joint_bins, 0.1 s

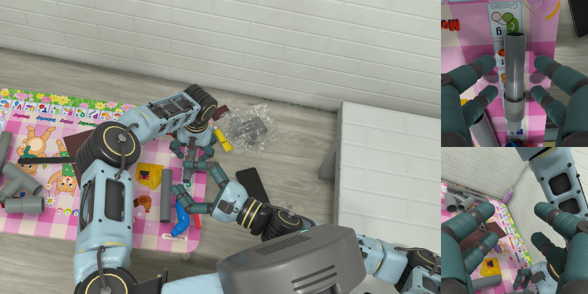R joints 39 30 -76 126 -9 -25 111, 370 151 522, 42 91 -4, 77 -33 54, 38, tips 19 -27 131, 19 27 131, -19 27 131, -19 -27 131. L joints 86 17 -121 58 105 -61 125, 567 146 283, 0 0 -100, -6 -100 0, 37, tips 19 27 131, 19 -26 131, -19 -26 131, -19 26 131. Torso joints 187. Camera -101 137 1488, 50 -5 -87, 9 -99 10

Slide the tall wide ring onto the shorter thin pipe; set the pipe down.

128 128 128 128 128 128 128 88 128 128 128 128 128 128 128 128 128 128 128 128 133 131 130 134 128 124 130 85 128 128 128 128 128 128 128 128 128 128 128 128 128
